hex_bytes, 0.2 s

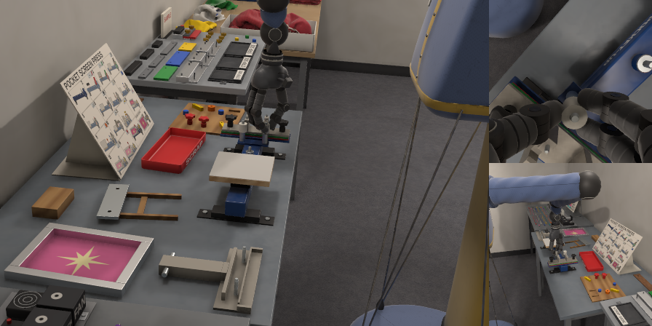R 99 676 1732, -1 100 -4, -84 -3 -54, 11, tips 0 -17 177, 15 16 178, -15 16 178. Base. Camera 801, 2 42 91, 100 -5 0

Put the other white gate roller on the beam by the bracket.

7FF7FF823800800800FFF800800800800800800800800800800800800
